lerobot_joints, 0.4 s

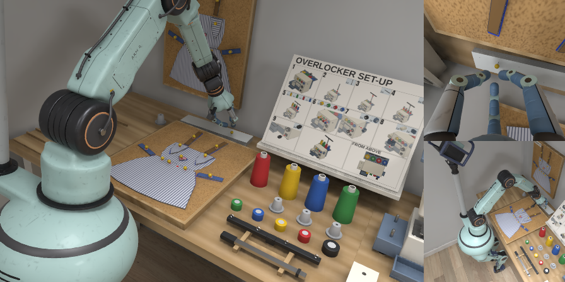R joints 0 36 98 -51 18 -20, 607 -59 57, 43 -24 -87, 41 91 -5, 18, tips 0 -17 147, 15 9 146, -15 9 146. Torso joints 262. Base. Camera -525 -574 668, 78 40 -49, 50 -86 9
{"j1.pos": -0.1, "j2.pos": 35.5, "j3.pos": 98.3, "j4.pos": -51.5, "j5.pos": 18.1, "j6.pos": -19.8, "grip.pos": 13, "thumb_x.pos": 0.0, "thumb_y.pos": -16.6, "thumb_z.pos": 146.8, "index_x.pos": 14.6, "index_y.pos": 8.8, "index_z.pos": 146.4, "middle_x.pos": -15.1, "middle_y.pos": 8.7, "middle_z.pos": 146.1, "t1.pos": 262.0, "forward.pos": 0.0, "left.pos": 0.0, "turn_left.pos": 0.0}

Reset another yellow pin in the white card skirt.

{"j1.pos": 1.4, "j2.pos": 37.3, "j3.pos": 92.2, "j4.pos": -25.6, "j5.pos": 23.9, "j6.pos": -30.6, "grip.pos": 13, "thumb_x.pos": 0.0, "thumb_y.pos": -16.6, "thumb_z.pos": 146.9, "index_x.pos": 15.3, "index_y.pos": 8.9, "index_z.pos": 147.0, "middle_x.pos": -15.7, "middle_y.pos": 9.3, "middle_z.pos": 146.2, "t1.pos": 261.9, "forward.pos": 0.1, "left.pos": 0.0, "turn_left.pos": 0.0}
